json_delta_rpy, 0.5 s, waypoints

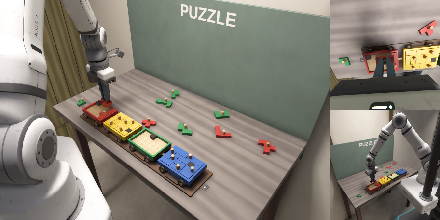R 345 390 94, 0 -1 -100, 22 -98 1, 8. Base. Camera 115 -399 589, 43 69 -58, 84 -55 -3

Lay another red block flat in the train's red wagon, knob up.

{"arm": {"position": {"x": -3.1, "y": 5.9, "z": -8.3}, "rotation": {"roll": 0.7, "pitch": 0.1, "yaw": 1.5}, "grip": 0.00}, "base": {"forward": -0.1, "left": 0.0, "turn_left": 0.0}}
